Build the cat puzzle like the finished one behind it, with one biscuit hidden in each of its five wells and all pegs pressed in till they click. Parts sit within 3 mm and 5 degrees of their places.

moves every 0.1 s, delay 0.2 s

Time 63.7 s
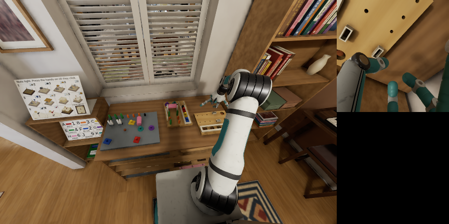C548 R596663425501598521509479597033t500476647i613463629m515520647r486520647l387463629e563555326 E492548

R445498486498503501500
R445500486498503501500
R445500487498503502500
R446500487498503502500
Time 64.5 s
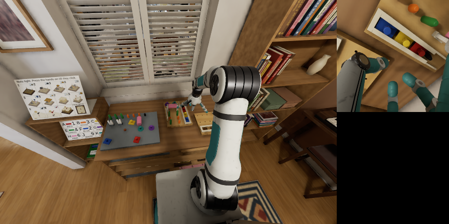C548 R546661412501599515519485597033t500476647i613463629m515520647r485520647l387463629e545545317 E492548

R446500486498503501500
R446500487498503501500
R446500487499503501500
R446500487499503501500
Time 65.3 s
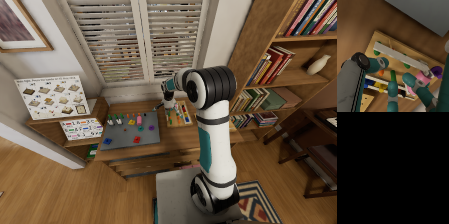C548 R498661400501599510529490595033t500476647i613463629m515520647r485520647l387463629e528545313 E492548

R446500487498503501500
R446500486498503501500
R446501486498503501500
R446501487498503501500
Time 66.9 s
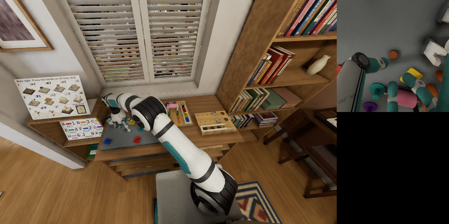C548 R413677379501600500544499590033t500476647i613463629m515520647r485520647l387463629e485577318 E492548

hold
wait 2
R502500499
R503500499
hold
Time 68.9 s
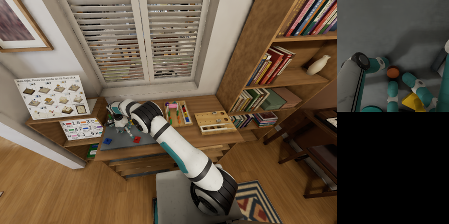C548 R412693379500600500544500590033t500476647i613463629m515520647r485520647l387463629e482584321 E492548

Rt500506500m493491500r507491500
Rt500506500m496495500r504495500
Rt500502499m499499499
Rt500505497i498501501m498497497r502498497
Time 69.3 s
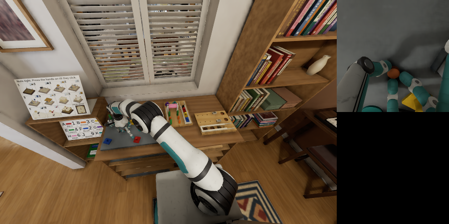C548 R412693379500600500544500590019t500483647i613463629m511514647r490514647l387463629e482584321 E492548

Rt500508495i494502505m496494496r504495496l504501504
Ri494502505l506502506
Ri494502505m496495497l506502506
Rt500506497i494502505l507503506
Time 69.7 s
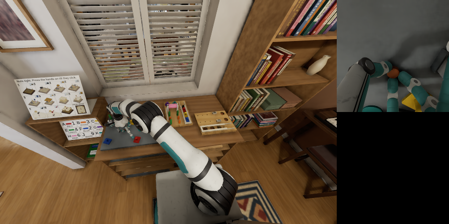C548 R412693379500600501544499590017t500484647i611464630m510514647r490513647l388463629e482584321 E492548

Ri494502505l507502505
Ri494502504l506502504
R501498499i494502504l505502503
R501491499i494502504l505502503
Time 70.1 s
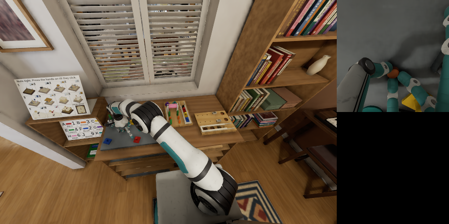C548 R412693379500600500544500590015t500485646i603466637m509513646r491512647l397466637e482584321 E492548

R503481499500501500500i493502504l506502504
R509467500500502500500i493502504l506502503
R518458500500503500500
R530458500500504500500i496502502l503501501
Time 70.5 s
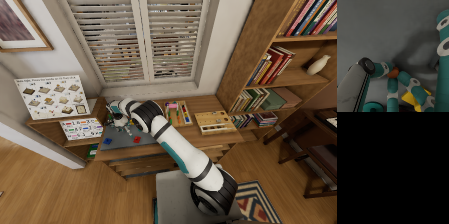C548 R413690378500600500545500590015t500485646i596469642m509513646r491512646l403469642e483582320 E492548

R540464500499506500500i497501501l504501502
R546471501499507500500
R549478501500507500500
R552483501500508499500
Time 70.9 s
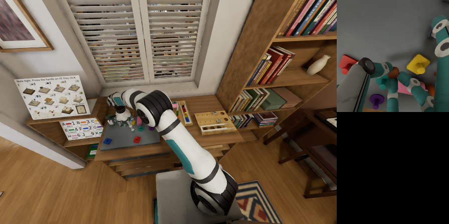C548 R424673379500600500550500586015t500485646i590471645m509513646r491512646l409470644e493566317 E492548

R554487501500508499500
R554490501500508500500
R554492501500508500500
R555494501500508499500
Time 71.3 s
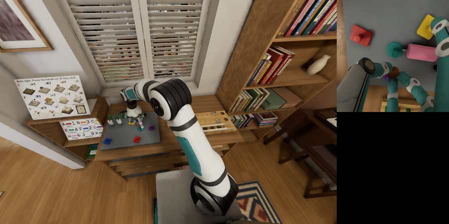C548 R446664380500600500560500580015t500485646i589471645m509513646r491512646l411471645e505553313 E492548

R555496501500508499500
R555498501500509500500
R555499500500509500500
R555500500500508499500
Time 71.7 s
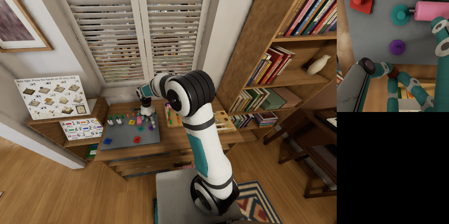C548 R469662381500600501569500572015t500485646i589471645m509513646r491512646l411471646e517545309 E492548

R555500501499508499500
R555501502500508499500
R555502501500508500500
R555502500500508500500
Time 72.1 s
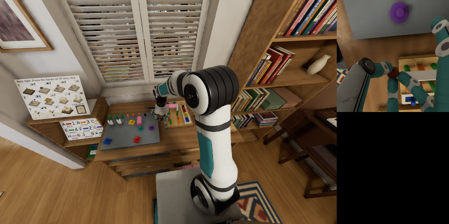C548 R489661382500600500577500564015t500485646i589471645m509513646r491512646l411471646e527541306 E492548

R555502501500509499500
R555502501500509499500
R554502501500508499500
R555502501500508499500
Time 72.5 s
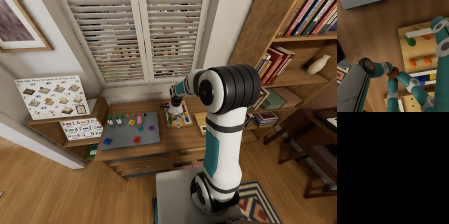C548 R516662383500600500585500553015t500485646i589471645m509513646r491512646l411471646e536539305 E492548

R555502501500508500500
R555502501500508500500
R555502501500508499500
R554503501500509499500
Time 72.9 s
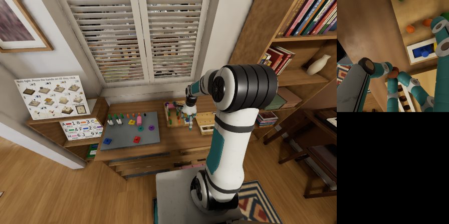C548 R539662384499600500591501542015t500485646i589471645m509513646r491512646l411471646e543538304 E492548

R554503501500509499500t500505498m498495497r503495497
R554503500500508499500
R555504500500508499500
R554506501501508500500
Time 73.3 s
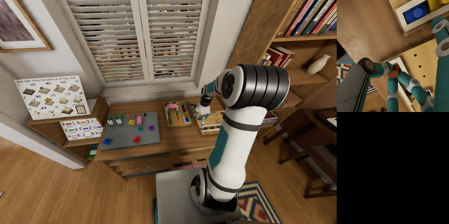C548 R562663385500600500596500530015t500485646i589471645m509513646r491512646l411471646e550539306 E492548

R554509501501508500500
R553513501500508499500
R551518501500508499500
R545526501500507499500
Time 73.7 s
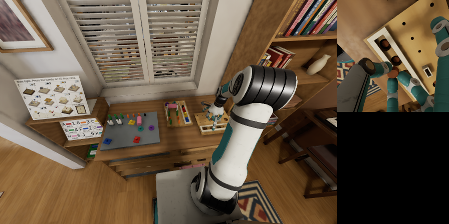C548 R586666386499600500598501518014t500485647i589471645m510512646r491511646l411471646e559542310 E492548

R537532500500506499500
R522530500
R509522499
R501512499t500506497m497497499r502497498
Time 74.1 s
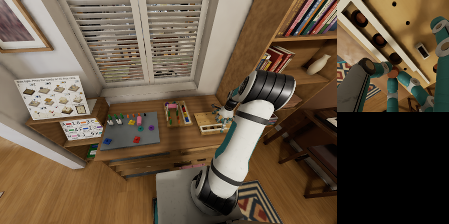C548 R605676387500600500600500507014t500485647i589471645m510512646r491511646l411471646e569550317 E492548

hold
hold
R499500499500501500500
hold
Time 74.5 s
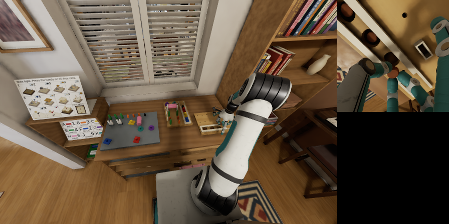C548 R607682387500600500600500507015t500485647i589471645m510512647r491512646l411471646e572553320 E492548

R500501499
hold
hold
R499500499
R499501499
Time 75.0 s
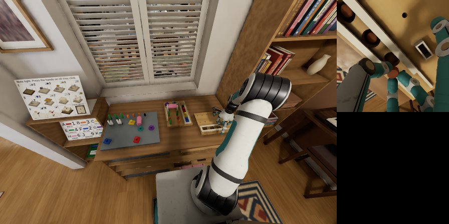C548 R607682387500600500600500506015t500485647i589471645m509512647r491512646l411471646e571553320 E492548

R499501499
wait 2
R499508499
R499515498
R499518498
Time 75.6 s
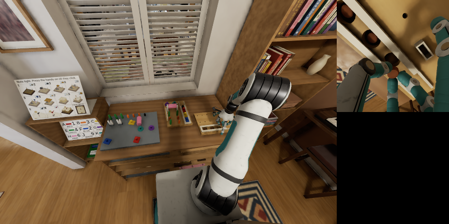C548 R607682387500600500600500506015t500485647i589471645m509512647r491512646l411471646e571553320 E492548

R499515499t500505498m498497498r502497499
R499509499t500502499m499499499r501499499
Rt500499500m500501500r500501500
R500500499
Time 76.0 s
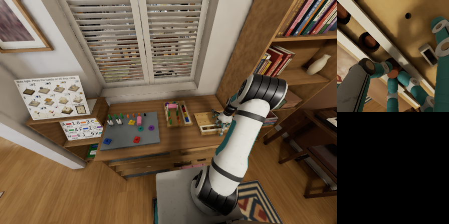C548 R607689387500600500600500506015t500485647i589471645m509512647r491512646l411471646e573556323 E492548

Rt500499500m501501500r499501500
hold
Rt500497500m502502500r498503500
Rt500493499i508497496m504505500r495506500l492497496
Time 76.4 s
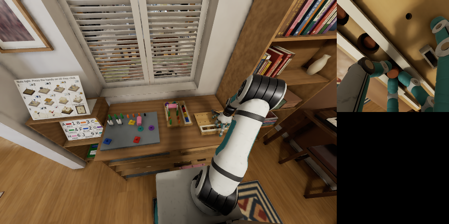C548 R607689387500600500600500506018t500483647i589471645m510514647r490513646l411471646e573556323 E492548

Ri513496492m503505500r495507500l487496492
Ri513496492r495507501l484495489
Rt500499500i513496491l487496491
Rr498504501l488496491
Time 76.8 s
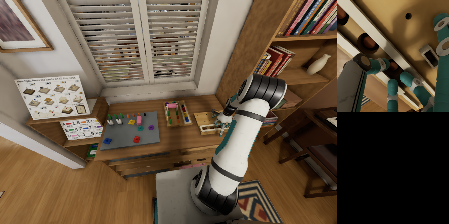C548 R607689387500600500600500506025t500478646i593470643m512516647r488516646l407470644e573556323 E492548

Ri507498494m501502500r498503501
Ri506498495m502501500l495499496
Rm501501500
R500500499m501500500r499501501l499500499
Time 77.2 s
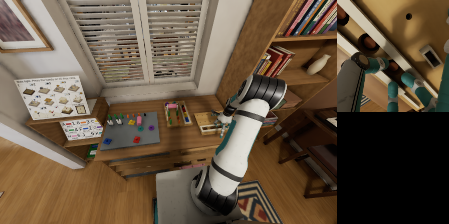C548 R607689387500600500600500506033t500476646i608465633m513519647r485521646l390464631e573556323 E492548

R500492499
R498482499r500500501
R490469498r502498500
R480460496
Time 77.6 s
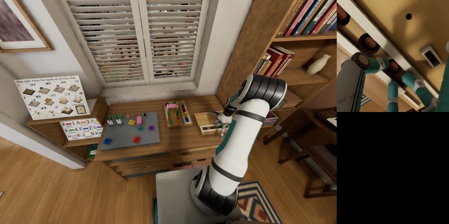C548 R607688387500600500600500506034t500476646i613463629m514519646r484522647l388464630e572555322 E492548

R468461495m499500500r502498499
R458469493t500501500m499499500r501498499
R451478492
R449483492t500504498i497501503m498497498r502496498l503501503
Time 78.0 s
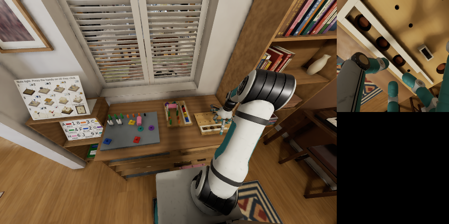C548 R599673386500600500600500506033t500476646i613463629m514519646r486520647l387464629e565547314 E492548

R448488492500501501500t500502500i501500500m499499500r501498500l500499500
R447491492t500502499i500500501m499498499r501499499l501500500
R447494492t500504499i497501503m498497499r502498499l503501503
R447496492t500499501i500500499m501501501r499501501l499500499
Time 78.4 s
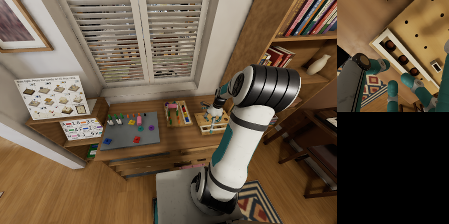C548 R577664382501600500600499505027t500479645i612464630m513518645r487517645l388464630e555540306 E492548

R447498491500501501500t500501500i499500500m500499500r500499500l499500500
R447499491t500498501i502499498m501501501r499501501l498500498
R447500492i502499498
R447501492t500498501i504499496
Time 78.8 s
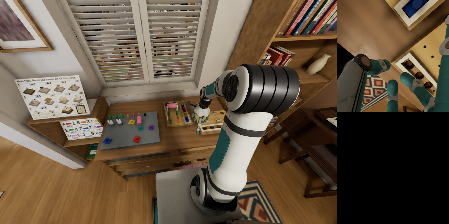C548 R554662379500600500600500504025t500480646i610464632m512517646r487517646l389464631e547536300 E492548

R447501492500501500500
R447500491
R447500491
R447501492
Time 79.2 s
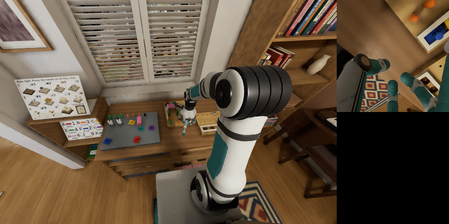C548 R531662375501600500600499503027t500479646i612464630m513517646r487517646l387464629e541536297 E492548

R447502492500501501500
R447501492
R447501492
R448501492
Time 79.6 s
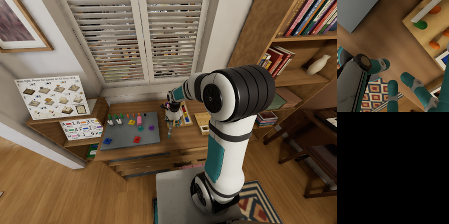C548 R511662372501600500600499503027t500478647i612464629m513517646r487517646l387464629e534536297 E492548

R448501492500501501500
R447500492
R447501491
R447501491
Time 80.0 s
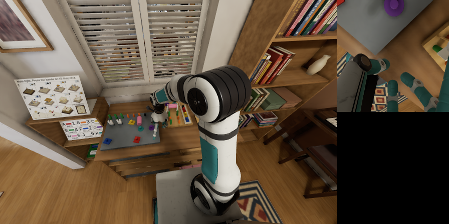C548 R484662368501600500600499501027t500478647i613464629m513517646r487517646l387464629e526538299 E492548

R448501492500501501500
R448500492
R447500492
R447501491
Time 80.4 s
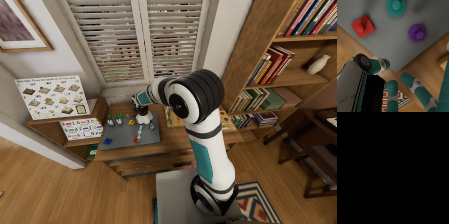C548 R461662364501600500600499501027t500478647i613464629m513517646r487517646l387464629e516542302 E492548

R448501491
R448501492500501501500
R448500492
R447501492
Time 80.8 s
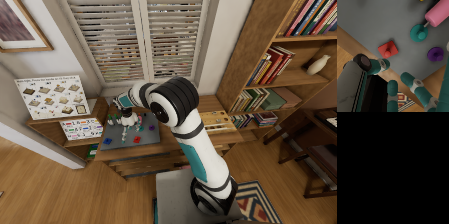C548 R438663360501600500600499500027t500478647i613464629m513517646r487517646l387464629e504549304 E492548

R447501491
R448503491500501501500
R448506492
R449510492
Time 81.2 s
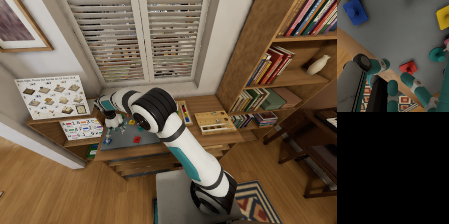C548 R415663357501600500600499499027t500478647i613464629m513517646r487517646l387464629e491559305 E492548

R452518492
R459524493
R474525496
R489521498
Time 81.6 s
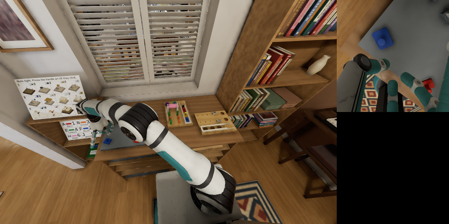C548 R395666354501600500600499498027t500478647i613464629m513517646r487517646l387464629e478575306 E492548

R498511499
hold
hold
hold
